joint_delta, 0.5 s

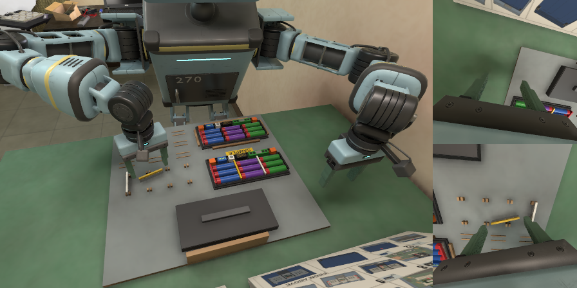R joints 141 42 -108 115 -79 81 46, 463 -180 58, 0 -1 -100, 39 -92 0, 78. L joints 125 43 -82 82 92 -100 -133, 589 283 99, -1 0 -100, 11 -99 0, 69. Torso joints 340. Base. Camera 879 -70 546, -70 12 -71, 14 99 3

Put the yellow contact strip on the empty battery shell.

R496500498499497497500500 L497494498483492506488500 T503 B500500500
